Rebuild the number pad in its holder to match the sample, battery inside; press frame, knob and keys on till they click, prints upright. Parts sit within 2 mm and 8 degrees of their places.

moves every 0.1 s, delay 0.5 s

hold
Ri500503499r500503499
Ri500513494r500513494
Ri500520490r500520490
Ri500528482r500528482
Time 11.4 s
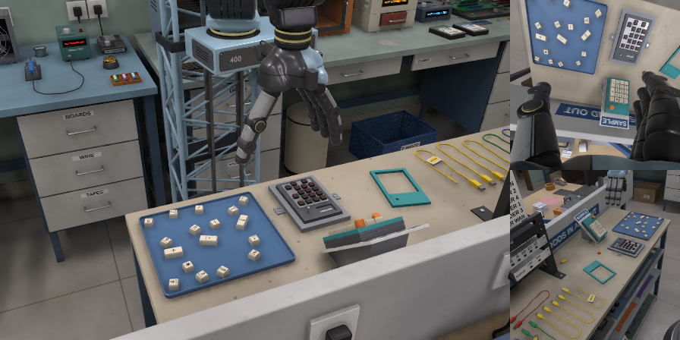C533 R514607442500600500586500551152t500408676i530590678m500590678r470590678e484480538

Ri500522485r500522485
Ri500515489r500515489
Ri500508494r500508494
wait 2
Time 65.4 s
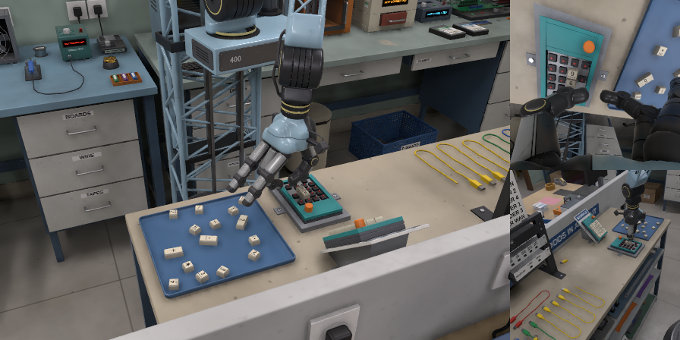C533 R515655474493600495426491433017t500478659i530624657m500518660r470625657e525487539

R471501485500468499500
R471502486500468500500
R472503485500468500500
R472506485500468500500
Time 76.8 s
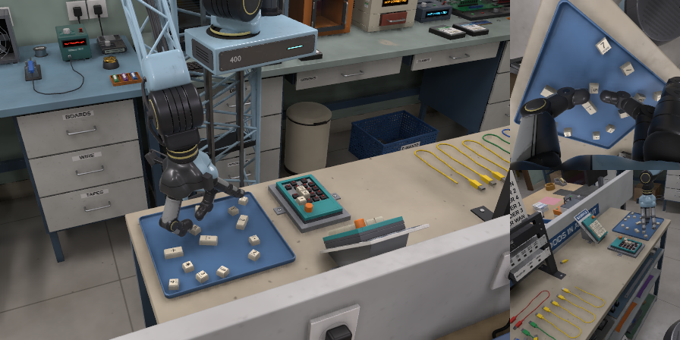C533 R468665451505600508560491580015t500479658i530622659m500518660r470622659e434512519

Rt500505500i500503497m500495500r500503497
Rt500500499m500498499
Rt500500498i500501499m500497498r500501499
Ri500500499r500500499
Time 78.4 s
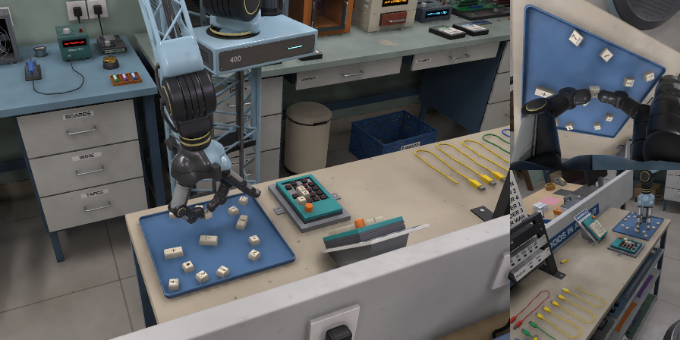C533 R476658455507600505580492560010t500481658i530614666m500515660r470615665e440504522

R537498519501535499500
R535499518501532500500
R534500516500530500500
R532501516500529500500
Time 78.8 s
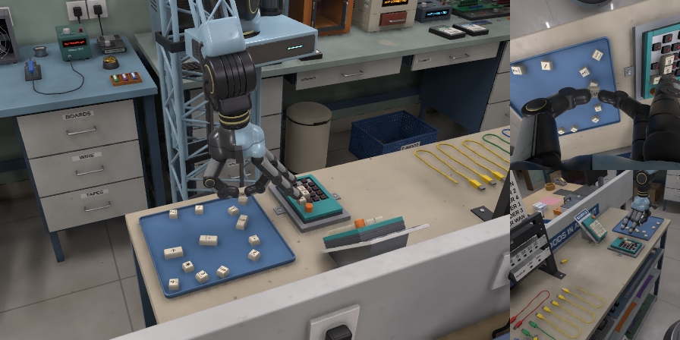C533 R496654465508600500600492503010t500481658i530614666m500515660r470615665e460492527

R530501515500528500500
R530502516500527500500
R530504515500527500500e535498508
R528505514500526500500e529500506
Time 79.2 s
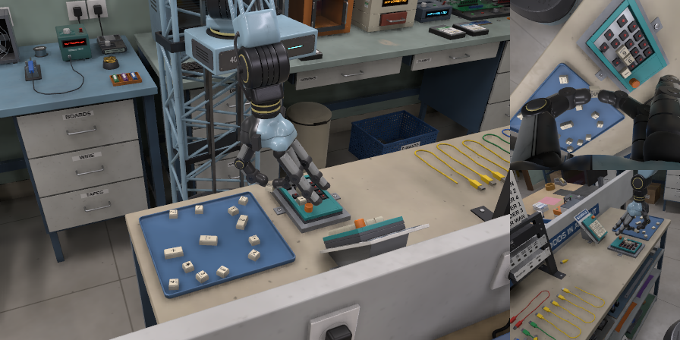C533 R511653472507600496589492455010t500481658i530614666m500515660r470615665e479486530

R522507511500521500500e525503503
R517508508500515500500e523504502
R510506505500508500500e514503500
hold
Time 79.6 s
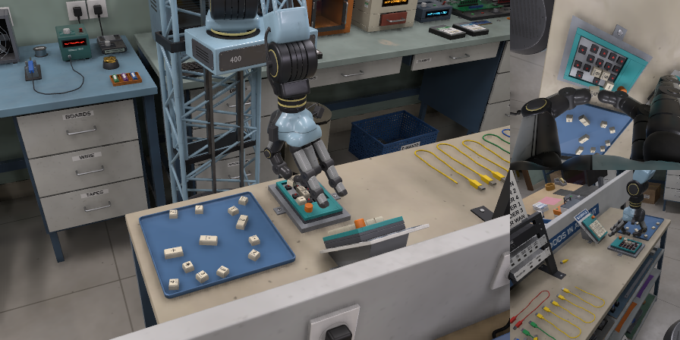C533 R524654478506600493564491423010t500481658i530614666m500515660r470615665e496483534

hold
hold
hold
hold
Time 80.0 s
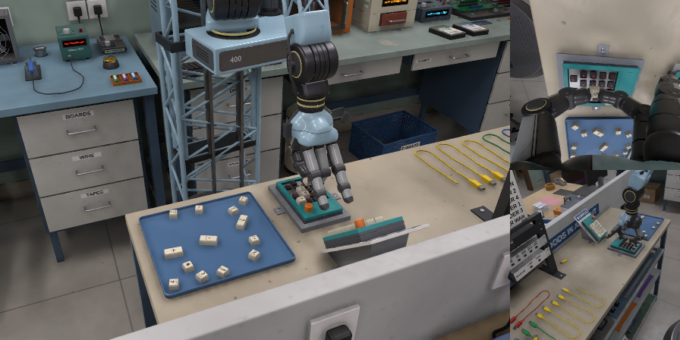C533 R532657482503600492540491409010t500481658i530614666m500515660r470615665e507484536

hold
R499502500500501500500
R499504500500502500500
R499507500500502500500
R499509500500502500500t500501500i500504497r500504497
R499508500i500501499m500499500r500501499
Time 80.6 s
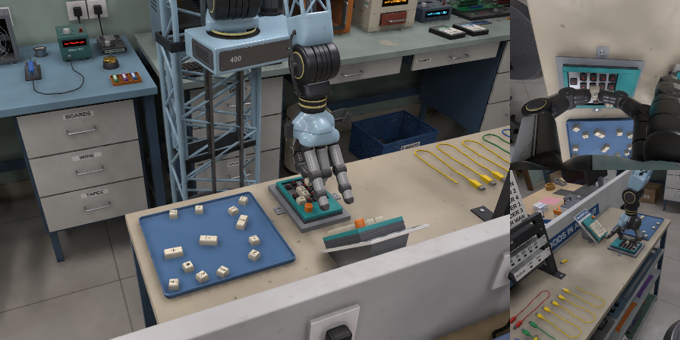C533 R533657482503600492540491409010t500481658i530614666m500515660r470615665e508484536

R500506500t500499500i500501500m500501500r500501500
Ri500499501r500499501
R500502500t500498500i500499501m500502500r500499501
R500501500t500498500i500504497m500503500r500504497
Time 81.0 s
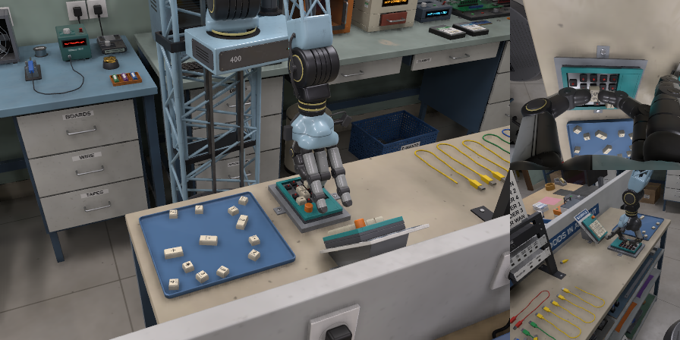C533 R532659482503600492537491408010t500481658i530614666m500515660r470615665e509485535

Rt500499500i500507494r500507495
hold
Rr500506495
Ri500505496
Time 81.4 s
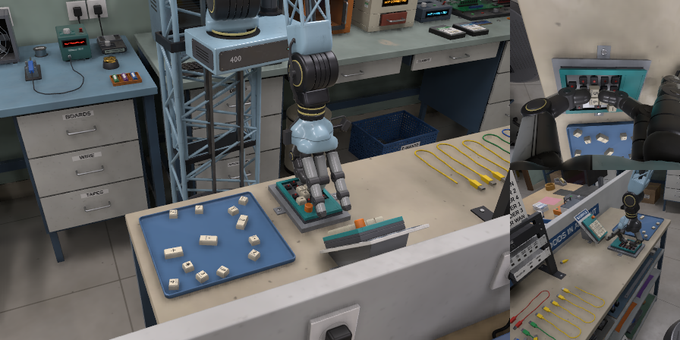C533 R532661482503600492537491407011t500481658i530616665m500515660r470616665e510487533

R500496500r500503497
R500493500i500505496
R502493496
R504497492r500501499
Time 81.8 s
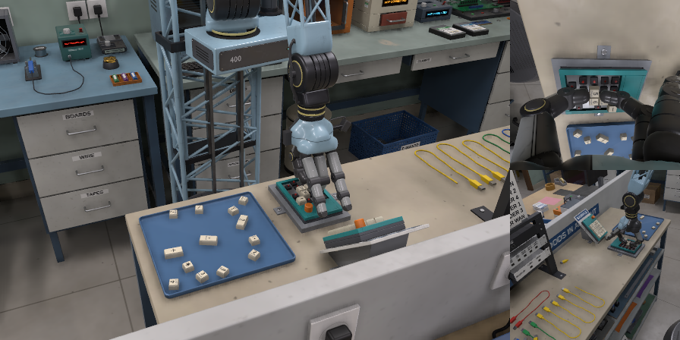C533 R532661482503600492537491407015t500480658i530619662m500518660r470621661e510487533

R506500489
R505502490i500502498
R503504493
R501506497
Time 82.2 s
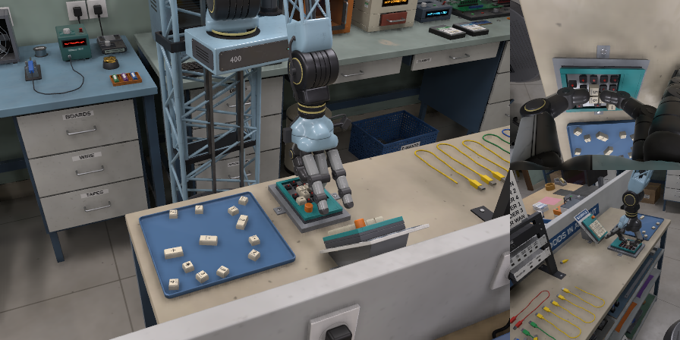C533 R532660482503600492537491407015t500479658i530624658m500518660r470624658e510486534

R500506500i500503497
R500506500
R500506499
hold
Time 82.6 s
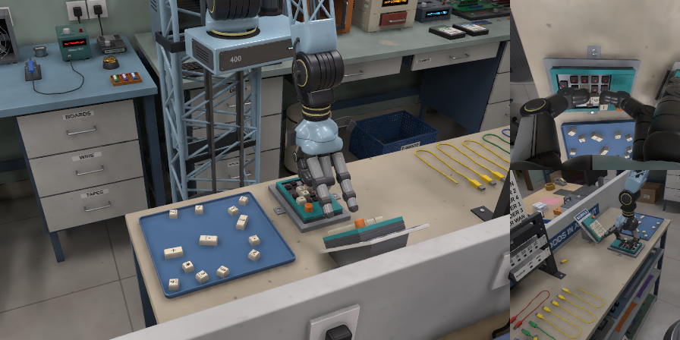C533 R534660478503600492537492407015t500479658i530623659m500518660r470625657e511488532

Rt500498503
Rt500498504
R500504499
R500502499
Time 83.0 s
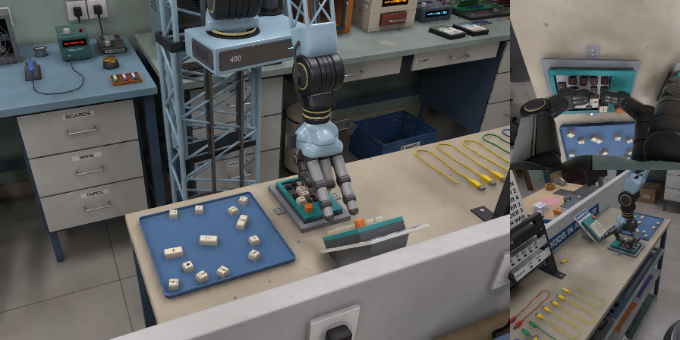C533 R534661478503600493537492407014t500481656i530622659m500518660r470625657e511488531

R499498498t500497505
R492492494499502500500
R482486489499504500500
R467483481500507500500t500500499
R456485473500509500500t500501498
R450491468500510500500
R449495468500511500500t500501498
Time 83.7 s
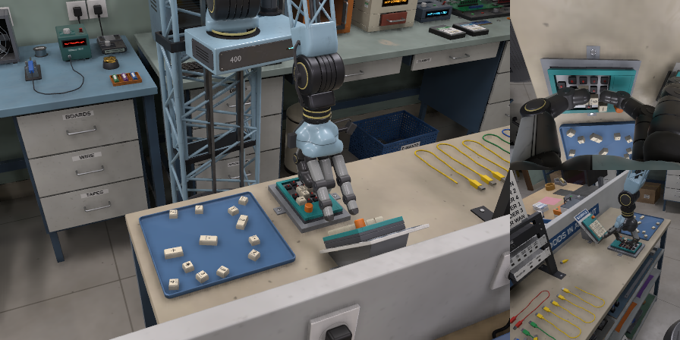C533 R534660478503600493537492407015t500480658i530622659m500518660r470625657e511488532

R448498468500511500500
R448500468500511500500
R448503469500511500500
R450505469499511500500
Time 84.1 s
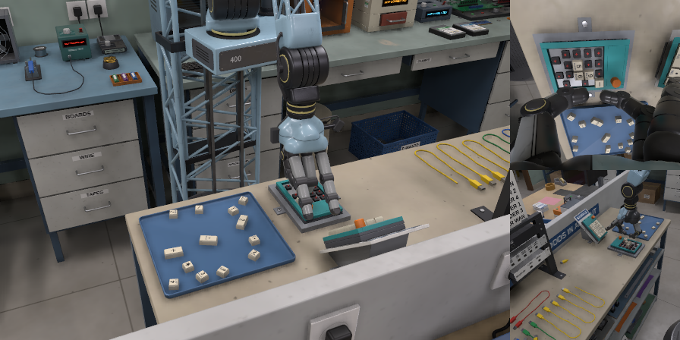C533 R522655471502600492528491404016t500478660i530622659m500518660r470625657e503485532

R452509470499510500500
R456513472499509500500
R468515480500507501500
R482514489
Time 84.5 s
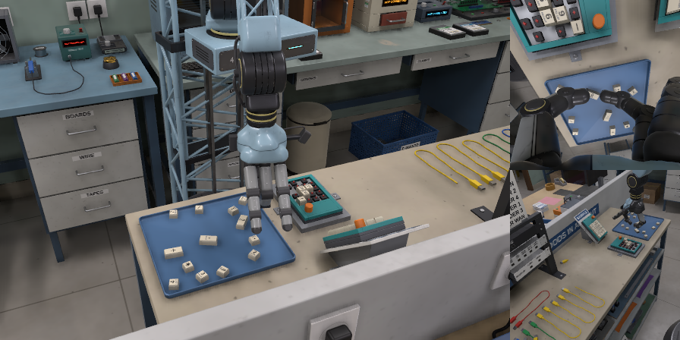C533 R501653458501600492513492401015t500479658i530622659m500518660r470625657e492488527

R494508496499501501500
hold
hold
hold
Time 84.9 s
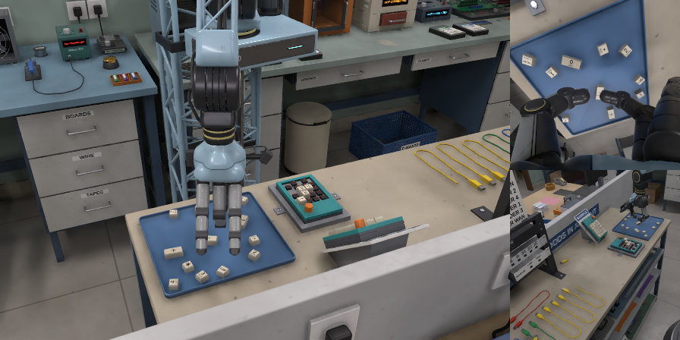C533 R479658444500600492497492400015t500479658i530622659m500518660r470625657e481496519

hold
hold
hold
R501503500
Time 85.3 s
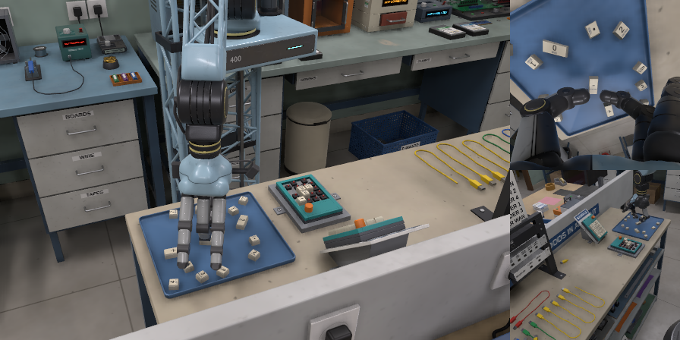C533 R476661442499600492495492400015t500479658i530622659m500518660r470625657e480498517

R501507500
R500511500
R500512500
R500511501500499499500
R500509500
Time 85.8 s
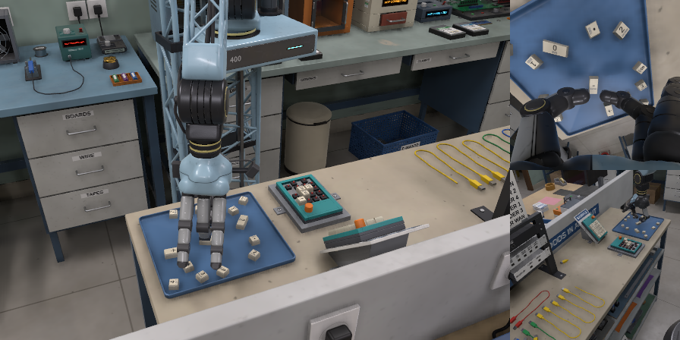C533 R476661442499600491495491400015t500479658i530622659m500518660r470625657e481498517

R499505500500500500500
R500502500t500501500i500502498m500498500
R501501500t500505500m500495500
R500501500m500495500
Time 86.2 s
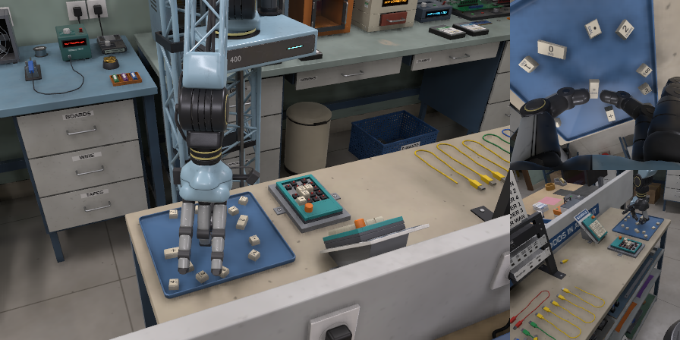C533 R476666443499600492496492400015t500479658i530622659m500518660r470625657e480501514

Ri500503497m500495500
Rt500499500m500498499
Rt500500499i500501499m500497498r500496503
Ri500500499r500495505
